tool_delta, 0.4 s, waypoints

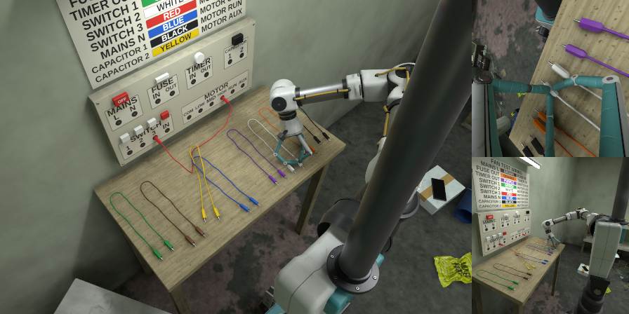R 245 1046 743, 29 86 -43, -48 51 71, 8, tips 0 -7 165, 11 4 168, -11 5 167. Base. Camera 1036, 1 80 60, 100 -1 0

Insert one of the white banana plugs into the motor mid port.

R500487478500500501492t500505498i488496493m510495494 B500500500
